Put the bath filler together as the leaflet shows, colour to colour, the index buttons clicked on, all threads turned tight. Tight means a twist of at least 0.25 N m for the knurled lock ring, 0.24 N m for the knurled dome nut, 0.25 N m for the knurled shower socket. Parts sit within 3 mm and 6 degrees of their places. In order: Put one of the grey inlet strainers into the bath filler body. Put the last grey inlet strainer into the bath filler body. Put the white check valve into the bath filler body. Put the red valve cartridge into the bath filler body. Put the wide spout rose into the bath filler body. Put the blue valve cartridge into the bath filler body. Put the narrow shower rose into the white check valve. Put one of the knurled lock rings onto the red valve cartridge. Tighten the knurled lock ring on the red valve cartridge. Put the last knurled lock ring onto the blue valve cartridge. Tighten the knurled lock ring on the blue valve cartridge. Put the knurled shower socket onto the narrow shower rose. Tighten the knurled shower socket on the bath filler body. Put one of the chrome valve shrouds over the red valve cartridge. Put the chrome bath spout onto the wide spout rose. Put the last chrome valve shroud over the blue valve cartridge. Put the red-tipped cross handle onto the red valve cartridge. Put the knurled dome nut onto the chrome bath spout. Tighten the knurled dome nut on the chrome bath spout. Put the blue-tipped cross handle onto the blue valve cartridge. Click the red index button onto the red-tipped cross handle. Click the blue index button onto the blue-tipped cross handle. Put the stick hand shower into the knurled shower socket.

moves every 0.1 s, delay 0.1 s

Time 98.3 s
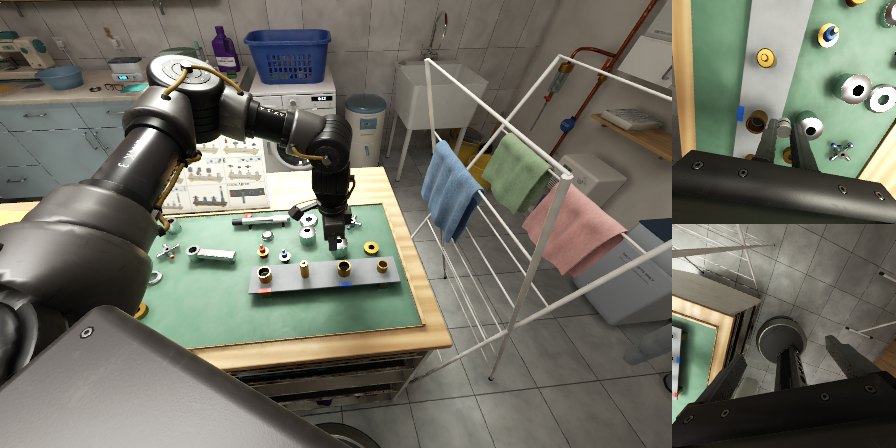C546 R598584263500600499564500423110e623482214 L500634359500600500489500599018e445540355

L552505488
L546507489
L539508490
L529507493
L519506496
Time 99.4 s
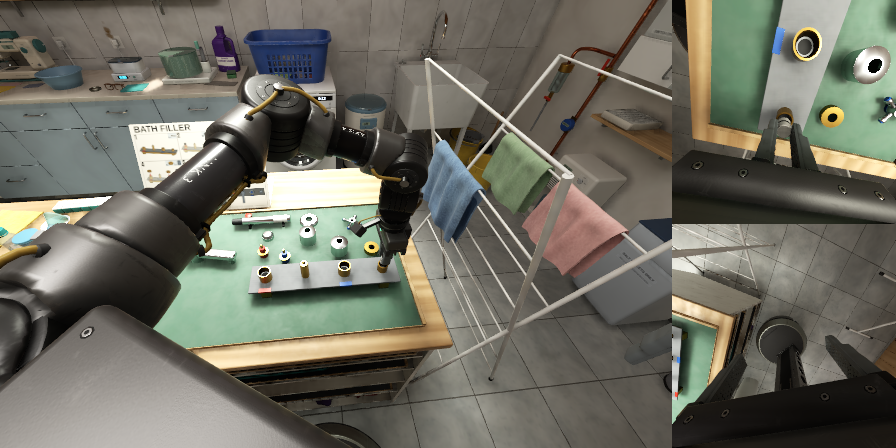C546 R598584263500600499564500423110e623482214 L531638351500600500489500599018e475545350

L499502501
L499504501
L499506501
L500506500
L500505500
L500504500
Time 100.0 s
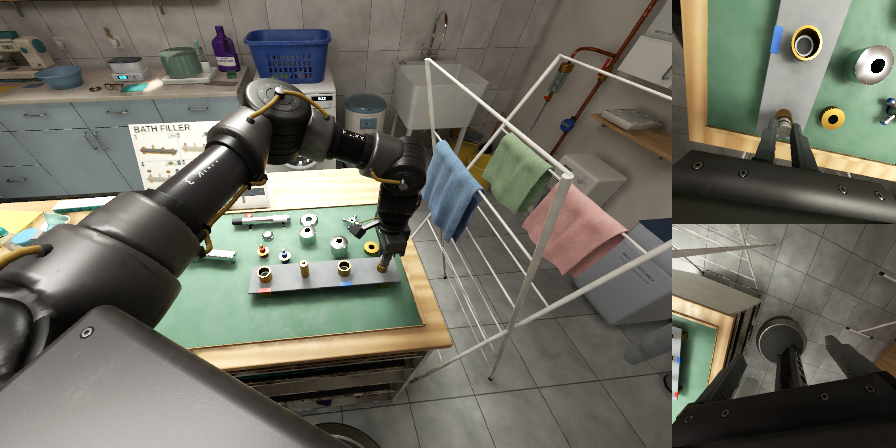C546 R598584263500600499564500423110e623482214 L531641351500600500489500599018e475547350

L500504500
L500505500
L500505500
L500505500
L500505500
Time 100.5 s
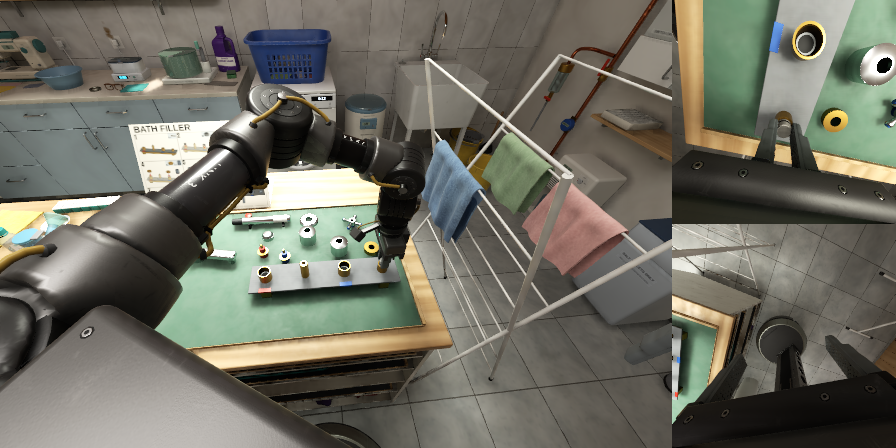C546 R598584263500600499564500423110e623482214 L531643351500600500489500599018e476548350

L500504500
L500502500
L500502500
L500502500500500500500
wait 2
L500501500500500500510
L499498500
